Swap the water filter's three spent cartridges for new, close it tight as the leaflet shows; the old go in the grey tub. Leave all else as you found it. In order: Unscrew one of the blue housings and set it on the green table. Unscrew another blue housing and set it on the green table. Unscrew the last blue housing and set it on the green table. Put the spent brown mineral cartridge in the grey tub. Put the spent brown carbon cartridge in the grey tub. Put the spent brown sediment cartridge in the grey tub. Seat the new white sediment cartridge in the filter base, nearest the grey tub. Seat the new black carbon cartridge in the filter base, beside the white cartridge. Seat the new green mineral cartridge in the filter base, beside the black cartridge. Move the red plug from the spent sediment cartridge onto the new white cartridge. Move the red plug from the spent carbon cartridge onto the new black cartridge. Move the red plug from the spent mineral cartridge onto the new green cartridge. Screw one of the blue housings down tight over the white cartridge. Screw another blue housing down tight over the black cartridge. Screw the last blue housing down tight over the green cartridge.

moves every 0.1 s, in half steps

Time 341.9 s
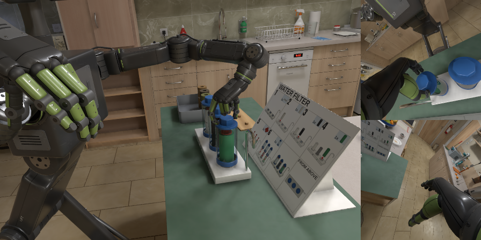C525 R455534327499600501598501481096t515488623i521606624m504606625r487607622l472604602e369524311 L529596452500600501592499539058t516491624i524418626m506418625r490459559l478459554e495543503

L500496503499398501500t499499500l501502504e474492595
L499498504499398501500r500501505l500500503
L500498503497398500500r500500502l500500503
L499498501499398499500t500499500r500500502e455482585
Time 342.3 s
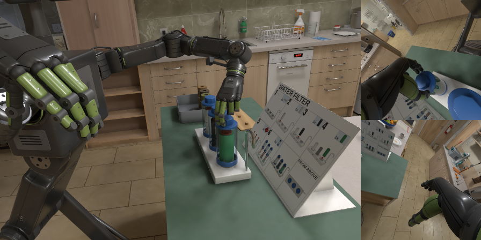C525 R455534327499600501598501480096t515488623i521606624m504606625r487607622l472604602e369524311 L529596452499600501540499592059t515490624i524417626m506416625r490460565l478460558e488542523

L499498501499400499500
L499496501497404500500
L497496500497416500500l500500501e469452531
L499498499497430500500
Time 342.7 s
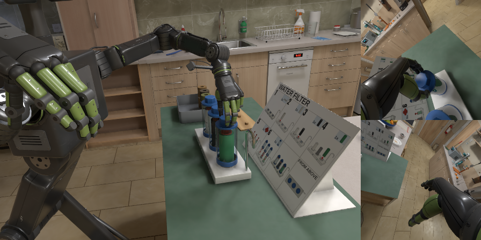C525 R455534327499600501598501480096t515488623i521606624m504606625r487607622l472604602e369524311 L529596452499600501477499597058t515490624i524417626m506416625r490460566l478461559e480534535

L499498499499436499500e483444500
L497500503500436500500
L496496501499438501500e494468492
L497498500499438501500e504502496
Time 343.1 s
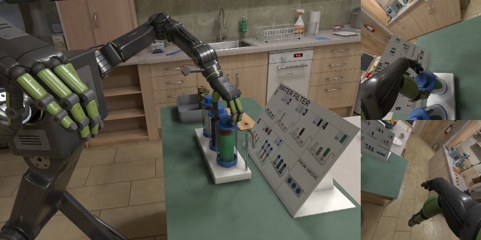C525 R455534327499600501598501480096t515488623i521606624m504606625r487607622l472604602e369524311 L529596452499600500430499571058t515490624i524417626m506416625r490460566l478461560e477524534

L499500501500432500500e514526494
L501498504500420500500e523524480
L503496503500410500500
L500498500500402500500
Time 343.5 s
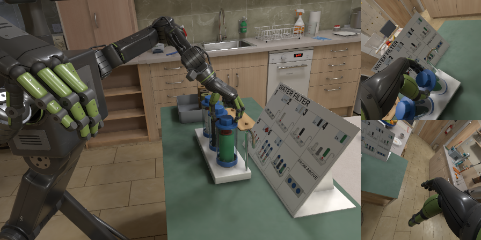C525 R455534327499600501598501480096t515488623i521606624m504606625r487607622l472604602e369524311 L530596452499600499402499520058t515490624i524417626m506416625r490460566l478461560e482528529

L497500500500398500500e538482416
L499498501500398500500
L500498503501398501500e531490407
L497500503500396503500e525490404
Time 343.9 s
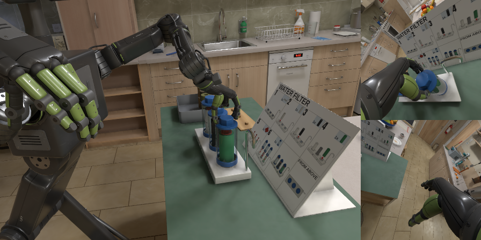C525 R455534327499600501598501480096t515488623i521606624m504606625r487607622l472604602e369524311 L530596452501600498415500447058t515490624i524417626m506416625r490460566l478461560e489525511

L497500503500396503500
L497498503500398503500e517510421
L496500504500398503500e508498424
L496500504501398501500e503494426
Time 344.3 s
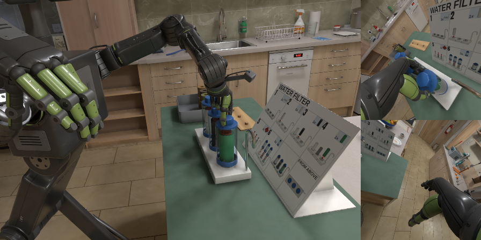C525 R455534327499600501598501481096t515488623i521606624m504606625r487607622l472604602e369524311 L529596452500600499478499403058t515490624i524417626m506416625r490460566l478461560e493525494

L499496501500404500500e503504441
L499496501499422501500
L497498503499446501500
L499500504500472500500
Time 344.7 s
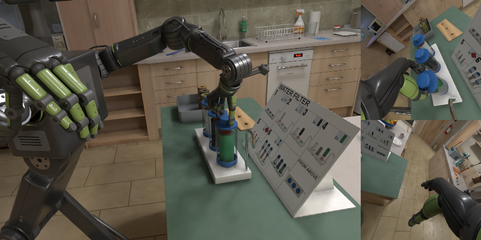C525 R455534327499600501598501480096t515488623i521606624m504606625r487607622l472604602e369524311 L529596452501600500536499407058t515490624i524417626m506416625r490460566l478461560e494528486

hold
hold
Lt500498500i500501500m500501500
L500498500499502501500t500495500i500505500m500505500
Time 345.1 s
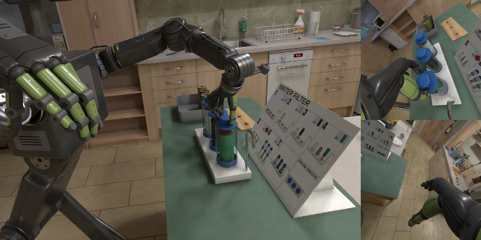C525 R455534327499600501598501480096t515488623i521606624m504606625r487607622l472604602e369524311 L529596452501600500539500408058t515490624i524417626m506417625r490460566l478461560e494528485

Lt500495500
L501498501t500495500i500505500m500505500
L500496503500502500500t500496500i500505500m500505500
Lt500496500i500505500m500505500
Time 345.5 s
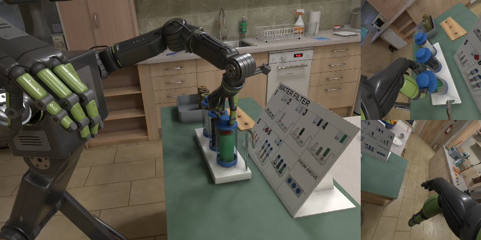C525 R455534327499600501598501480096t515488623i521606624m504606625r487607622l472604602e369524311 L530596452500600500538500408046t515484624i524423626m506423625r490460566l478461560e494528485

L499498501500502500500t500496500i500506500m500505500
Lt500501500i500506500m500505500
L497498503500506500500t500499500i500502500m500501500
L499498501500524500500t500492499i500504499m500503499r500500499l501500499
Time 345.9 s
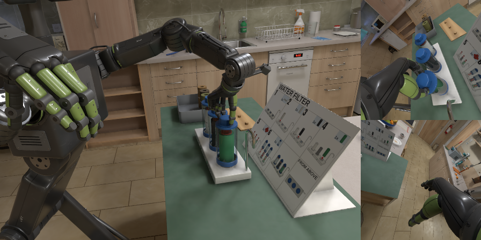C525 R455534327499600501598501480096t515488623i521606624m504606625r487607622l472604602e369524311 L530596452500600500536500407043t516484625i524427626m506427626r490460566l478461560e494528485

L499500501500548500500t500484497i499506498m500505498r500500497l501500497e494480509
L499500501500574500500t500481497i499509498m500507498
L500498503499592499500t500483497m500508498r500500497
L500498503499600499500t500483497i499511498m500509498r500500497l501500498e487468550
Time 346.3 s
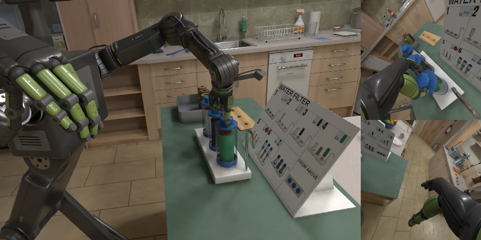C525 R455534327499600501598501481096t515488623i521606624m504606625r487607622l472604602e369524311 L530596452499600500485500401040t515481624i524426625m506426625r490460563l479461557e492523491

L499498501501602499500l501500498
L499498501501602499500r500500497l501500498
L499498501500600500500r500500497l500500498e479482575
L497498500500600500500
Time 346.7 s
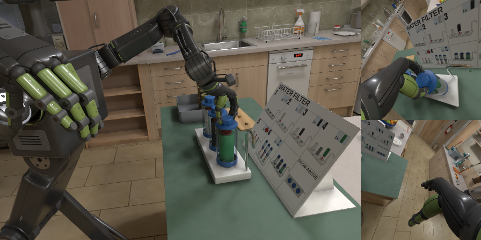C525 R455534327499600501598501481096t515488623i521606624m504606625r487607622l472604602e369524311 L530596452499600500420500440040t515481624i524426625m506427625r490460560l479461554e488518505

L497498500499602499500t501483497r500499497l500500498
L496498499499602499500e471512589
L494498500499600499500
L494498500500592500500t502483497r500499499l500499499
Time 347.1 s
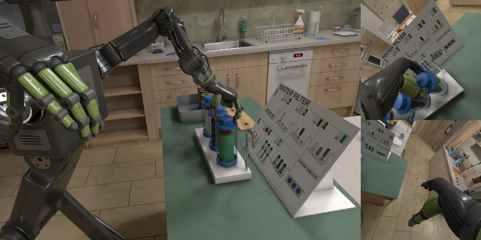C525 R455534327499600501598501480096t515488623i521606624m504606625r487607622l472604602e369525311 L530596452500600501400500503040t514481624i524426625m506426626r490460557l479461553e482520524

L496498499500586500500e475516554
L494498500499578501500
L494496500497570500500t503484497m500510497r499499499l500499499
L496496499499564499500
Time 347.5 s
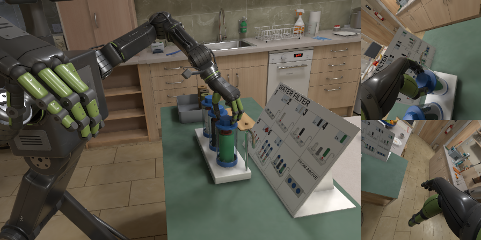C525 R455534327499600501598501480096t515488623i521606624m504606625r487607622l472604602e369525311 L530597452500600501425499566040t514481624i524426626m506426626r490459557l478459552e478524533

L496496499499562499500
L496496499499564501500
L497496500500566503500
L496496501500568503500
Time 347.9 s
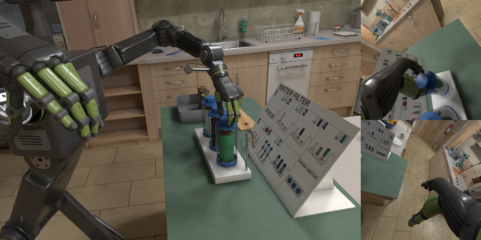C525 R455534327499600501598501480096t515488623i521606624m504606625r487607622l472604602e369525311 L530597452501600501465499594040t515481624i524426626m506426626r490458556l478459551e480533535

L494496500500578500500
L496496501500590500500e535536456
L496496501500598500500t503483497r500499500
L496498501500602500500e544518419
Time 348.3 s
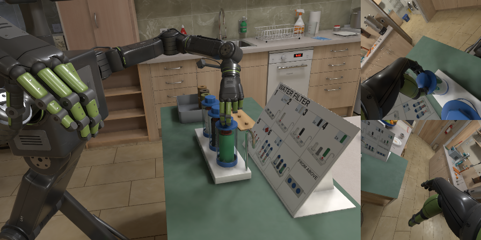C525 R455534327499600501598501480096t515488623i521606624m504606625r487607622l472604602e369525311 L530597452501600501529499596040t515481624i524427626m506427626r490458556l478459551e487542526

L494498503500602500500
L494498503500602500500
L496498504501602499500e532502394
L496498504501600499500
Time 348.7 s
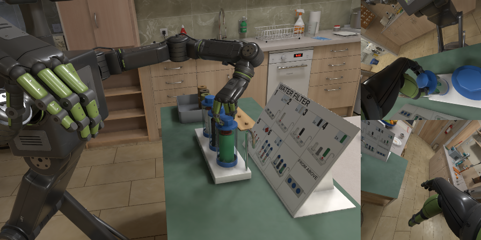C525 R455534327499600501598501480096t515488623i521606624m504606625r487607622l472604602e369525311 L530597452500600499588500548040t516482625i524427625m506427625r490457556l478459551e495544506

L496498504503582500500
L497498506503558500500
L497498506503530500500
hold
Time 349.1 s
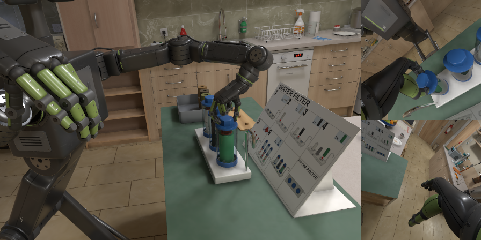C525 R455534327499600501598501481096t515488623i521606624m504606625r487607622l472604602e369524311 L530597452500600499600500505040t517482625i524427625m506428625r490457556l478459551e496544494

hold
hold
L497498503t500491499i499505500m500504499
L497498500t501500500i500501500m500501500
Lt500502500i500498500m500498500
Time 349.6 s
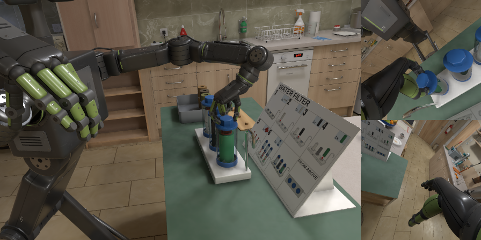C525 R455534327499600501598501480096t515488623i521606624m504606625r487607622l472604602e369524311 L530597452500600500600500504041t516483625i524427626m506428625r490457556l478459551e496544493

L497498503499494499500t500504500i500496500m500496500
L497498503499474499500t499508500i500489500m500488500r500501502l500501501
L499498504500452500500t499508500i500491500m500490500r500501504l501503503e497496537
L500498506500428500500t499503500l501502505
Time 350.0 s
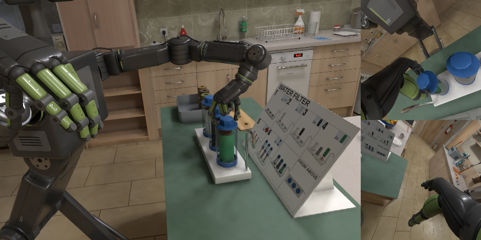C525 R455534327499600501598501481096t515488623i521606624m504606625r487607622l472604602e369524311 L529597452500600500598500518054t516489625i524420626m506420626r490458557l478459552e496544498

L500498506500408500500r500501506
L497500506499398501500e475496599
L499496504497398500500r500501505l500499503
L499496501497398500500r500500502
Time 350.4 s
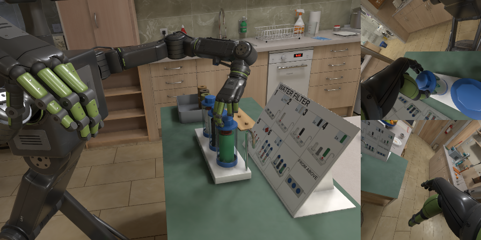C525 R455534327499600501598501480096t515488623i521606624m504606625r487607622l472604602e369524311 L530597452500600501564499576059t515491625i524416626m506416626r490459563l479461556e491543518

L497496500497398500500r500500502l500500502e456482584
L499496501497400500500t500499500l500500502
L499496501497406500500
L497498500497418500500e469452531
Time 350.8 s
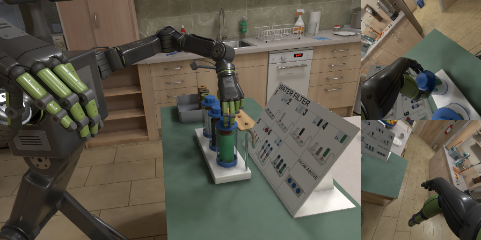C525 R455534327499600501598501481096t515488623i521606624m504606625r487607622l472604602e369524311 L530597452499600501486499599059t515490625i524416626m506416626r490459566l478461559e482538533

L497498500499428499500
L499498501499434499500e483440497
L497498500499438501500
L497498500499440501500e497470489
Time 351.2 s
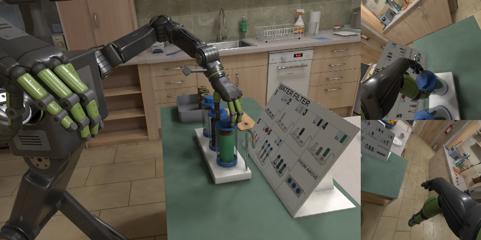C525 R455534327499600501598501481096t515488623i521606624m504606625r487607622l472604602e369524311 L530597452499600500439499579059t515490625i524416626m506416626r490459566l478460560e478525534

L497498500500440500500e504502496
L499498501500436500500e513526496
L501500504500422500500e521526484
L501498504499410501500
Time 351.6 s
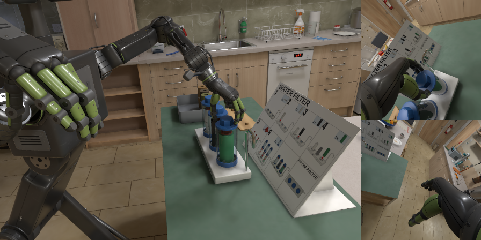C525 R455534327499600501598501481096t515488623i521606624m504606625r487607622l472604602e369524311 L530597452499600500408499540059t515490625i524416626m506416626r490459566l478460560e480528532

L500498500499402501500
L499498499501398501500e538482416
L499498501501398501500
L500498503500398500500e531490409
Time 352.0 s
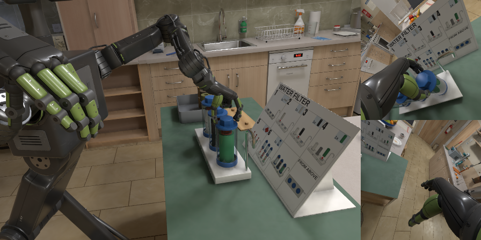C525 R455534327499600501598501480096t515488623i521606624m504606625r487607622l472604602e369524311 L530597452499600499406499466059t515490625i524416626m506416626r490459566l478460560e488526516

L497500503501396501500e525488407
L497500503501396501500
L497500503500398503500e517510421
L497500503500398503500e510506425
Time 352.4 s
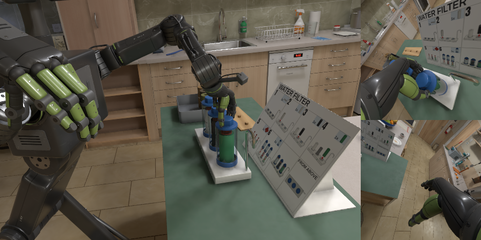C525 R455534327499600501598501480096t515488623i521606624m504606625r487607622l472604602e369524311 L530597452500600499448499415059t515490625i524416626m506416626r490459566l478460560e493526498

L497498503500398503500e503494426
L497498503500402500500e501498436
L499496501500420500500
L497498503500444500500
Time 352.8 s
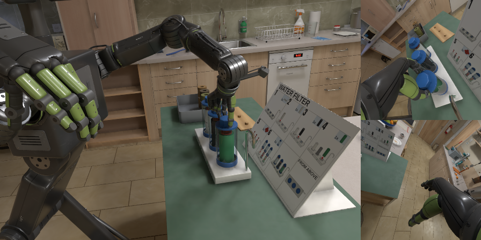C525 R455534327499600501598501480096t515488623i521606624m504606625r487607622l472604602e369524311 L530597452500600500526500403059t515490625i524416626m506416626r490459566l478460560e493527486

L497498503500470500500
hold
hold
hold
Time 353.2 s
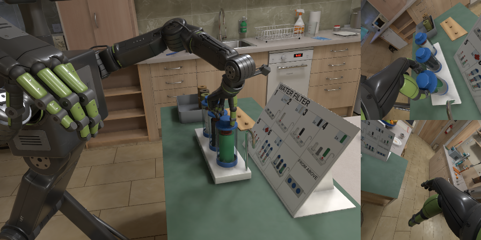C525 R455534327499600501598501480096t515488623i521606624m504606625r487607622l472604602e369524311 L530597452500600500539500408059t515490625i524416626m506416626r490459566l478460560e494528485

L500498503t500496500i500504500m500505500
L500498503499502501500
Li500505500m500505500
L499498504t499496500i500505500m500506500
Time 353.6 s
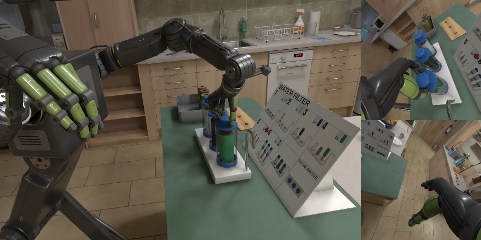C525 R455534327499600501598501480096t515488623i521606624m504606625r487607622l472604602e369524311 L530597452500600500538500407051t516486625i524420626m506421626r490459566l478460560e494528485

Li500505500m500506500
L497498503499502499500t500496500i500506500m500506500
L499498501t500496500i500506500m500506500
L499498501500506500500t500500499i500506500m500501500
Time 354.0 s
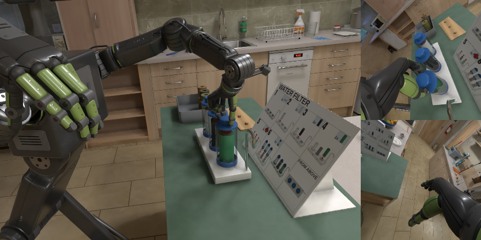C525 R455534327499600501598501480096t515488623i521606624m504606625r487607622l472604602e369524311 L530597452500600499537499407043t515484625i524426626m506426626r490459566l478460560e494528485

L499498501500524500500t500494499i500503499m500503499
L499498501500548500500t500487498i499506499m500506498r500500497l501500498
L500498503500574500500t501481497i499509498m500509497e492472523
L500498503501592499500r500500497l501500497
